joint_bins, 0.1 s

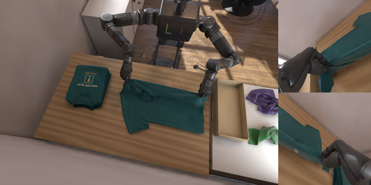R joints 110 63 -99 113 59 -61 57, 553 -272 147, 16 0 -99, 99 3 16, 0, tips 16 36 125, 22 52 126, 4 51 126, -13 48 122, -28 49 110. L joints 67 48 -43 110 44 -85 42, 571 239 144, 16 -1 -99, -99 3 -16, 0, tips 15 -37 125, 21 -52 126, 5 -51 125, -12 -47 122, -27 -49 109. Torso joints 211. Base. Camera 1037 -83 1070, -39 -9 -92, -21 98 -1

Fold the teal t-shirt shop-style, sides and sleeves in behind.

135 124 124 120 134 130 124 0 128 128 128 128 128 128 128 128 128 128 128 128 128 128 128 135 124 128 121 129 127 124 0 128 128 128 128 128 128 128 128 128 128 128 128 128 128 128 127 128 128 128
